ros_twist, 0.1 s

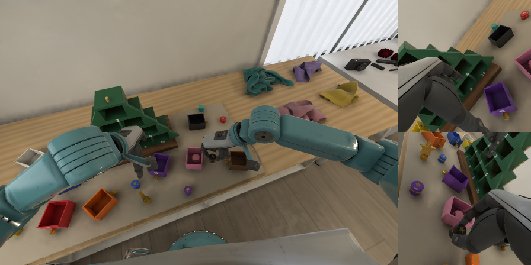R 397 -83 836, -1 0 -100, 44 90 0, 8, tips 15 30 124, 16 64 125, 7 43 69. L 389 130 913, 0 0 -100, -100 0 0, 72, tips 15 12 123, 15 -106 124, 6 -43 74. Base. Camera 156 -9 1314, 59 -7 -81, -12 -99 0

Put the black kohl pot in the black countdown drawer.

right_twist: {linear: {x: 0.275, y: 0.040, z: 0.028}, angular: {x: 0.01, y: 0.06, z: -0.34}}
right_gripper: {position: 0.000}
right_thumb: {thumb_x: 0.000, thumb_y: -0.040, thumb_z: 0.020}
right_index: {index_x: -0.003, index_y: 0.041, index_z: 0.021}
right_middle: {middle_x: 0.000, middle_y: 0.000, middle_z: -0.011}
left_twist: {linear: {x: 0.000, y: 0.000, z: 0.000}, angular: {x: 0.00, y: 0.00, z: 0.00}}
left_gripper: {position: 0.072}
left_thumb: {thumb_x: 0.000, thumb_y: 0.000, thumb_z: 0.000}
left_index: {index_x: 0.000, index_y: 0.000, index_z: 0.000}
left_middle: {middle_x: 0.000, middle_y: 0.000, middle_z: 0.000}
cmd_vel: {linear: {x: 0.000, y: 0.000}, angular: {z: 0.00}}
